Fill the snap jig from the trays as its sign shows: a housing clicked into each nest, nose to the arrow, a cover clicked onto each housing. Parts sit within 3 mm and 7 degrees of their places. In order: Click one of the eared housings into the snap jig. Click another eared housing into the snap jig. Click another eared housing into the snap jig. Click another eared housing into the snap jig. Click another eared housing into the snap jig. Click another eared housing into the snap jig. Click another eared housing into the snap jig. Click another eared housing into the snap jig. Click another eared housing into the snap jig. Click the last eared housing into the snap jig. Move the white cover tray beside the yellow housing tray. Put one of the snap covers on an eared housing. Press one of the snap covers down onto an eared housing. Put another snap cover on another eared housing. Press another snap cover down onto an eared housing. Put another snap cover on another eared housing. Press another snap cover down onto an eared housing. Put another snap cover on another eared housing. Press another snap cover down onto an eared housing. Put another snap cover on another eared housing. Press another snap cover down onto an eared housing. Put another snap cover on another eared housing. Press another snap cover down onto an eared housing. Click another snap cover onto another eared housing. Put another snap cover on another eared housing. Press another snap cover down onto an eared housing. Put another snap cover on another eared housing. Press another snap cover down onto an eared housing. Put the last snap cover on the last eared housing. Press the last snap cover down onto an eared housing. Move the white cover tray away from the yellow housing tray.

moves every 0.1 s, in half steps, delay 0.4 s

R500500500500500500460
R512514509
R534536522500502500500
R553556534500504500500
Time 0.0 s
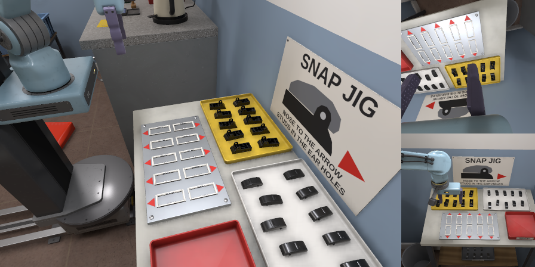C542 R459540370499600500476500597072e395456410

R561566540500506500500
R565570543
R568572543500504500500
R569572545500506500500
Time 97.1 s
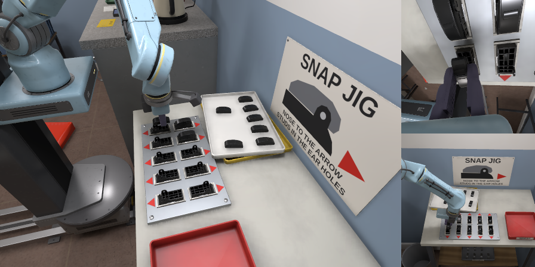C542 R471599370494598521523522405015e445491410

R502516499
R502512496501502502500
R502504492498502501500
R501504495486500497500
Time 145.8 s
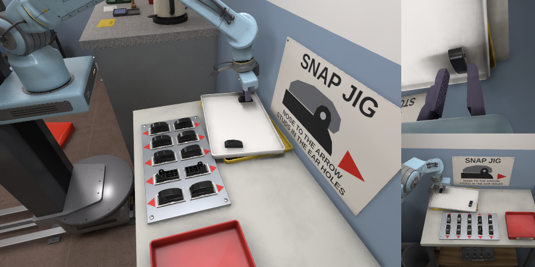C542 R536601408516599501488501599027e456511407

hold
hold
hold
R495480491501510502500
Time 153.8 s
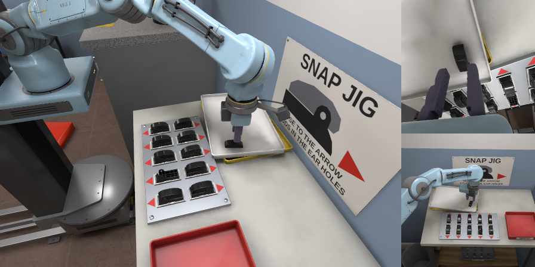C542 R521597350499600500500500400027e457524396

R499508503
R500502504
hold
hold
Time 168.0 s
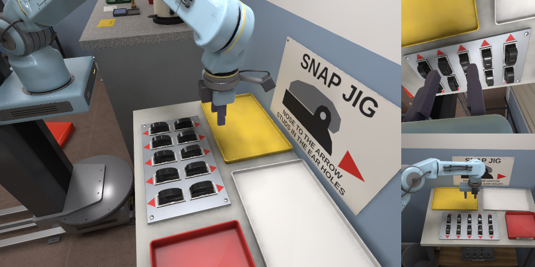C542 R510578347500600500524500403040e450505397

hold
hold
hold
hold
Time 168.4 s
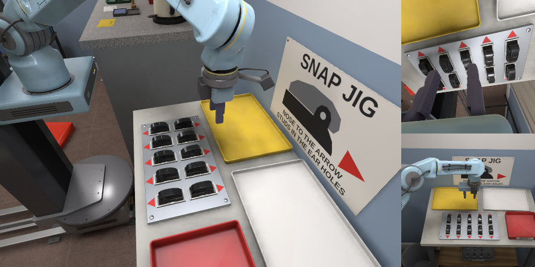C542 R509578347499600500524500403040e450504398

hold
hold
hold
hold
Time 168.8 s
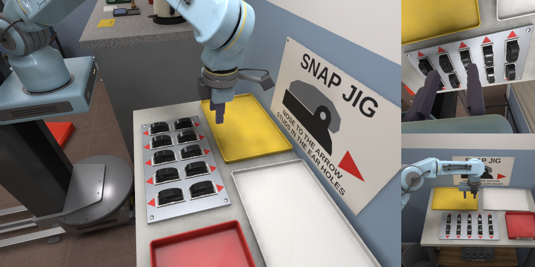C542 R509578347499600500524500403040e450504398

hold
hold
hold
hold
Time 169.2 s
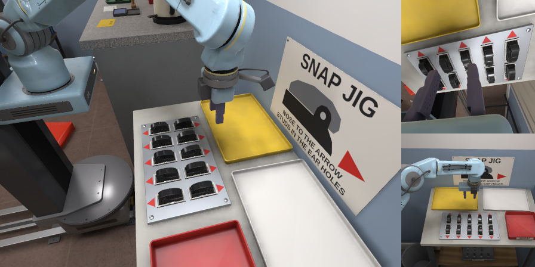C542 R509578347499600500524500403040e450504398

done
